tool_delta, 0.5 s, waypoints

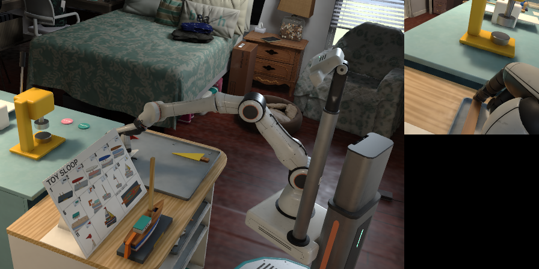R -300 1012 1541, -16 91 -38, -93 -1 36, 81, tips 22 -2 177, 21 138 179, 9 62 90, -14 59 81, -31 59 73. Base. Camera 1070, 4 48 88, 100 -9 0

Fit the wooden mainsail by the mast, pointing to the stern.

R507484487499499498485t500520502i500486503m500502499r500502499l501500500 B500500500
